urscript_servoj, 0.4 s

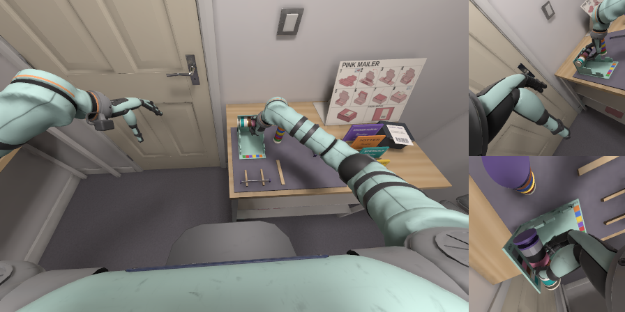R joints 46 31 -41 83 70 -80 -129, 593 -116 912, 83 35 -43, -46 1 -89, 29, tips 13 18 105, 20 60 106, 5 59 105. L joints 36 77 -22 130 92 -74 61, 424 221 1098, 3 -19 -98, -93 36 -10, 81, tips 13 10 103, 18 -89 104, 3 -90 105. Torso joints 317. Base. Camera 94 -3 1433, 53 -4 -85, -6 -100 0
servoj([0.8049, 0.5463, -0.7179, 1.4488, 1.2251, -1.3983, -2.2528]) # right
rq_move(165) # right
set_thumb([0.013, 0.018, 0.105]) # right
set_index([0.020, 0.060, 0.106]) # right
set_middle([0.005, 0.059, 0.105]) # right
servoj([0.6324, 1.3476, -0.3908, 2.2752, 1.5976, -1.2894, 1.0713]) # left
rq_move(0) # left
set_thumb([0.013, 0.010, 0.103]) # left
set_index([0.018, -0.089, 0.104]) # left
set_middle([0.003, -0.090, 0.105]) # left
set_torso([0.317])
set_base([0.000, 0.000, 0.0000])

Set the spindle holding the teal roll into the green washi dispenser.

servoj([0.7691, 0.5411, -0.7173, 1.4149, 1.2075, -1.3107, -2.3440]) # right
rq_move(212) # right
set_thumb([0.015, 0.044, 0.096]) # right
set_index([0.018, 0.046, 0.102]) # right
set_middle([0.005, 0.046, 0.101]) # right
set_base([0.000, 0.000, 0.0002])
